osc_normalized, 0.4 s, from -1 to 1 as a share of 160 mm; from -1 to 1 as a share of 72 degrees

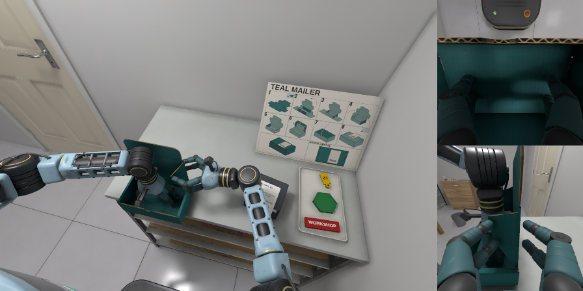R 483 -98 941, 0 98 -20, 100 0 0, 46, tips 19 -34 132, 19 28 131, -19 28 131, -19 -27 131. L 437 -3 815, 0 0 -100, -1 100 0, 112, tips 18 66 131, 19 -66 130, -19 -66 131, -19 66 131. Base. Camera 148 -316 1548, 61 17 -78, 25 -97 -1

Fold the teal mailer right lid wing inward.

[0.000, 0.000, 0.000, 0.000, 0.000, 0.000, 0.27, 0.000, 0.029, -0.005, 0.000, 0.000, 0.000, 0.000, 0.000, 0.000, 0.000, 0.000, 0.000, 0.000, 0.000, 0.000, 0.000, 0.000, 0.000, -0.81, 0.000, 0.000, 0.000, 0.000, 0.000, 0.008, 0.000, 0.000, 0.000, 0.000, 0.000, 0.000, 0.000, 0.000, 0.000]
